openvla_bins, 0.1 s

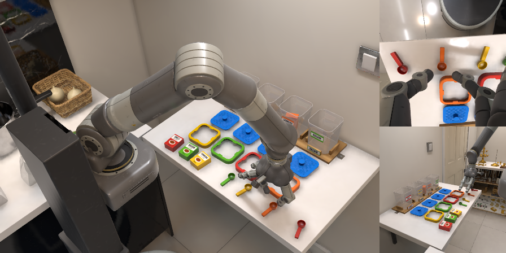R 275 223 1375, 9 71 70, -61 -52 61, 39, tips 0 -32 176, 30 123 158, 0 30 178, -30 124 157. Camera 1193, -11 -73 -67

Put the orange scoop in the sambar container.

129 131 131 128 127 127 66 128 128 128 128 128 128 128 128 128 128 128 128
